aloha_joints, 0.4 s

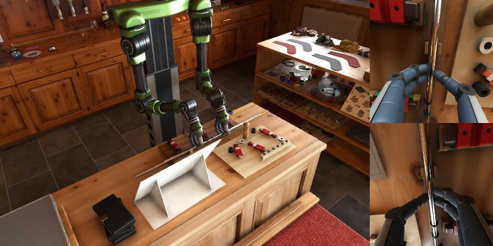R joints -19 -7 117 -13 -73 -161, 462 -113 915, 0 0 -100, -100 0 0, 8, tips 0 -13 144, 12 12 146, -12 12 147. L joints -25 -4 114 -16 -74 -156, 465 71 914, 0 0 -100, 100 -1 0, 8, tips 0 11 145, 12 -14 146, -12 -13 146. Torso joints 690. Base. Camera 1492 -835 1967, -69 44 -58, 57 82 -6
[-0.445, -0.067, 1.990, -0.286, -1.284, -2.717, 0.06, 0.000, 0.011, 0.145, 0.012, -0.014, 0.146, -0.012, -0.013, 0.146, -0.335, -0.114, 2.042, -0.226, -1.268, -2.809, 0.06, 0.000, -0.013, 0.144, 0.012, 0.012, 0.146, -0.012, 0.012, 0.147, 0.690, 0.000, 0.000, 0.000]

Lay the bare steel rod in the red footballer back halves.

[-0.450, -0.066, 2.040, -0.285, -1.334, -2.727, 0.00, 0.000, -0.007, 0.137, 0.012, 0.000, 0.141, -0.012, 0.000, 0.141, -0.339, -0.111, 2.089, -0.226, -1.316, -2.816, 0.00, 0.000, 0.003, 0.138, 0.012, -0.003, 0.140, -0.012, -0.004, 0.140, 0.690, 0.000, 0.000, 0.000]
